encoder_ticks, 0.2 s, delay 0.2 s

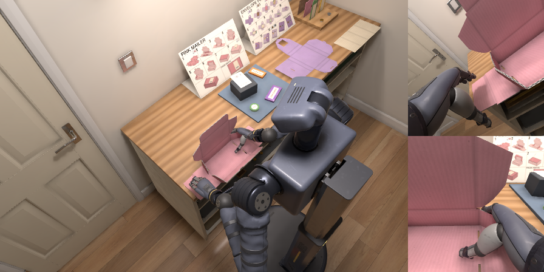R joints 20 43 -69 113 -20 -48 120, 456 -76 838, 28 58 -77, 95 -29 13, 82, tips 23 -4 124, 21 93 126, 4 94 125, -10 96 121, -27 93 108. L joints -34 27 -12 135 -17 -44 38, 361 215 868, 35 -1 -94, -94 3 -35, 96, tips 15 12 123, 21 -104 125, 4 -106 126, -12 -107 122, -28 -104 102. Torso joints 767. Base. Camera -182 535 2184, 48 -33 -82, -68 -73 -11
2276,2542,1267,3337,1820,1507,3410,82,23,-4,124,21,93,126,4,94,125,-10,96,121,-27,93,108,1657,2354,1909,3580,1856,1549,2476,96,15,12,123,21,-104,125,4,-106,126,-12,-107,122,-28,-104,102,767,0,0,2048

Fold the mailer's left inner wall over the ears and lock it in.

2267,2533,1266,3319,1808,1509,3419,80,16,-1,124,21,94,126,4,94,125,-13,89,122,-27,91,108,1661,2360,1905,3581,1854,1543,2483,96,15,12,123,22,-106,124,4,-107,126,-12,-106,122,-28,-104,103,767,0,0,2048
